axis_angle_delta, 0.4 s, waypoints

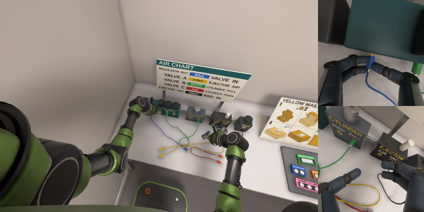R 535 -218 115, 71 0 -71, 40 -83 40, 40, tips 0 -29 129, 12 28 130, -12 28 131. L 602 185 40, 31 4 -95, 13 -99 0, 5, tips 0 9 126, 12 -13 132, -12 -13 130. Base. Camera 99 16 964, 52 13 -84, 24 -97 0

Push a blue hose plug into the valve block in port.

right position: 0.0 -0.1 -0.1; gripper: 4.0; thumb: 0.0 0.0 0.0; index: 0.0 -0.1 0.0; middle: 0.0 0.0 0.0
left position: 2.1 0.2 0.5; rotation: 0.29 -0.96 -0.03 0.2; gripper: 0.0; thumb: 0.0 -1.8 -1.3; index: 0.0 1.9 -1.3; middle: 0.0 1.7 -1.1
base: 0.0 -0.1 0.0
